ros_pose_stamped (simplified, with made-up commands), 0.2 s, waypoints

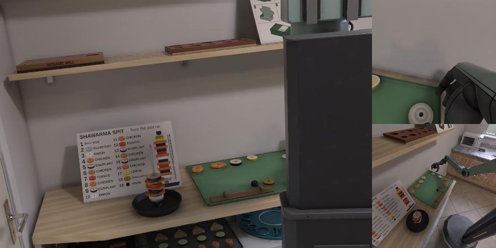R 800 -20 944, -3 36 -93, 100 9 0, 39, tips 19 16 140, 20 96 141, 8 52 90, -14 48 80. Base. Camera -1034 226 1617, 95 13 -28, 11 -99 -9
pose: {position: {x: 0.7997, y: -0.0200, z: 0.9437}, orientation: {x: -0.664, y: -0.725, z: -0.124, w: 0.133}}
gripper: {position: 0.0388}
thumb: {thumb_x: 0.0194, thumb_y: 0.0162, thumb_z: 0.1400}
index: {index_x: 0.0197, index_y: 0.0959, index_z: 0.1408}
middle: {middle_x: 0.0080, middle_y: 0.0524, middle_z: 0.0897}
ring: {ring_x: -0.0135, ring_y: 0.0484, ring_z: 0.0796}
base: {forward: 0.0000, left: 0.0000, turn_left: 0.000}

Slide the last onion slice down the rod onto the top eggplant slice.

pose: {position: {x: 0.7988, y: -0.0073, z: 0.9132}, orientation: {x: -0.666, y: -0.723, z: -0.124, w: 0.134}}
gripper: {position: 0.0387}
thumb: {thumb_x: 0.0195, thumb_y: 0.0164, thumb_z: 0.1409}
index: {index_x: 0.0197, index_y: 0.0961, index_z: 0.1413}
middle: {middle_x: 0.0081, middle_y: 0.0524, middle_z: 0.0896}
ring: {ring_x: -0.0133, ring_y: 0.0484, ring_z: 0.0797}
base: {forward: -0.0001, left: -0.0001, turn_left: 0.000}
